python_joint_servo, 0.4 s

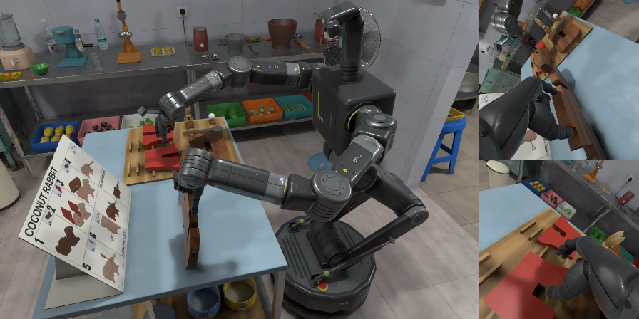R joints 106 7 -115 43 76 -88 117, 701 -188 90, 14 3 -99, 22 -98 0, 67, tips 15 6 124, 24 87 126, 6 88 125, -10 40 66, -22 39 60. L joints 93 44 -69 64 110 -82 -71, 607 257 145, 17 1 -99, -4 100 0, 50, tips 16 -4 125, 15 -93 127, 6 -45 62, -10 -43 56, -22 -42 51. Torso joints 208. Base. Camera 593 939 772, -15 -80 -59, -98 19 -1
right.servo_j([1.853, 0.117, -2.002, 0.758, 1.330, -1.539, 2.037])
right.gripper.move(0.067)
right.move_thumb(0.015, 0.006, 0.124)
right.move_index(0.024, 0.087, 0.126)
right.move_middle(0.006, 0.088, 0.125)
right.move_ring(-0.010, 0.040, 0.066)
right.move_little(-0.022, 0.039, 0.060)
left.servo_j([1.622, 0.759, -1.208, 1.120, 1.925, -1.436, -1.234])
left.gripper.move(0.050)
left.move_thumb(0.016, -0.004, 0.125)
left.move_index(0.015, -0.093, 0.127)
left.move_middle(0.006, -0.045, 0.062)
left.move_ring(-0.010, -0.043, 0.056)
left.move_little(-0.022, -0.042, 0.051)
torso.move(0.208)
base.move(0.000, 0.000, 0.000)

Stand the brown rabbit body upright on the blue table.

right.servo_j([1.856, 0.118, -2.002, 0.761, 1.331, -1.541, 2.037])
right.move_middle(0.006, 0.089, 0.125)
right.move_ring(-0.010, 0.040, 0.065)
right.move_little(-0.021, 0.039, 0.060)
left.servo_j([1.721, 0.454, -1.251, 0.491, 1.941, -1.696, -1.404])
left.gripper.move(0.034)
left.move_thumb(0.018, -0.052, 0.115)
left.move_index(0.018, -0.049, 0.123)
left.move_little(-0.022, -0.042, 0.050)
